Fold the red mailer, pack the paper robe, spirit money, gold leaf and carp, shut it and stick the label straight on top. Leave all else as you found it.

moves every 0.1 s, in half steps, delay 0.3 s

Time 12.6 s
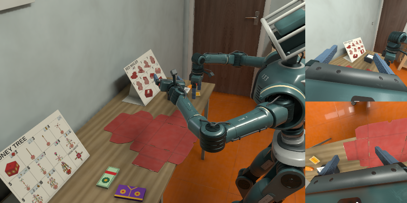C529 R557687617500600500461499408110e622648650 L507636569470496595595504530110e544639444

L443564432534446423500e510520487
L451576425535444421500e509522493
L462586422536440419500e506522497
L472592421540436417500
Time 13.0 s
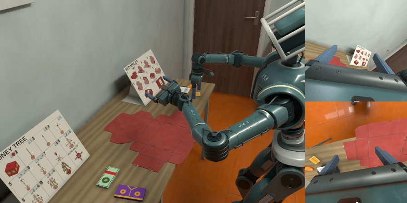C529 R557687617500600500461499408110e622648650 L493646556434503575560442555110e547645441

L484592425543432414500
L499588434546430418500e495516516
L512578449545430424500e491512523
L518564462542432432500e490510524
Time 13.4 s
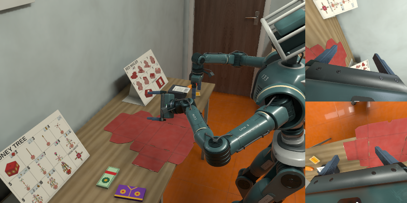C529 R557687617500600500461499408110e622648650 L487666539417535543484411542110e548650441

L527552474538436439500e489508526
L533542483533438443500e488506528
L537534492530440448500e488506528
L540524496526444452500e490506529
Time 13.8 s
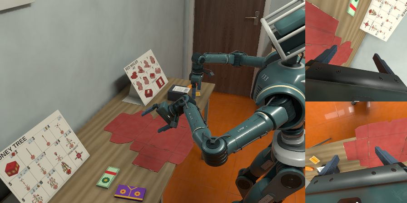C529 R557687617500600500461500408110e622648650 L491681529429568518430430490110e546653446

L542518499521448457500e491504527
L544514500517450459500e492502525
L543508502513454461500e492502525
L542504504509458466500e492502525
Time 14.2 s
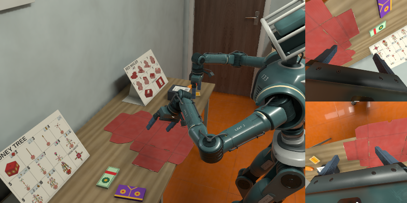C529 R557687617500600500461500408110e622648650 L500687528453588508423465446110e544654452

L539500504505464468500e493504524
L537498503503468472500e494502518
L536496502503472476500e496500514
L531494502501476479500
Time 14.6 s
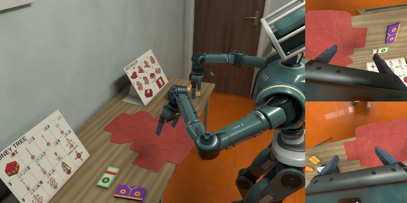C529 R557687617500600500461500408110e622648650 L510688529477597503439488422110e543655457

L527494502499480481500
L520496502499484486500
L515496502498488487500
L512496500499492490500
